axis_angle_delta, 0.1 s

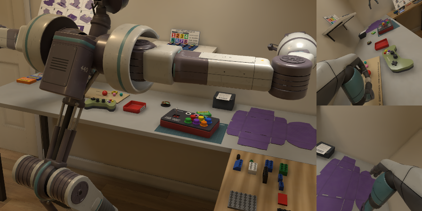R 714 -635 282, 0 1 -100, 99 -16 0, 119, tips 21 -14 152, 30 130 154, 6 130 155. L 643 509 113, 1 0 -100, -51 86 0, 5, tips 24 -39 133, 27 -74 135, 9 -56 78. Base. Camera -881 -785 729, 83 43 -36, 48 -88 5

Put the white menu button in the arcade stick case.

right position: 0.0 0.0 0.0; thumb: 0.0 0.0 0.0
left position: 0.3 -6.1 0.0; rotation: -0.95 -0.25 -0.16 0.4; gripper: 0.0; thumb: 0.1 -0.9 -0.4; index: 0.1 0.9 -0.5; middle: 0.0 0.0 0.0
base: 0.0 0.0 0.0
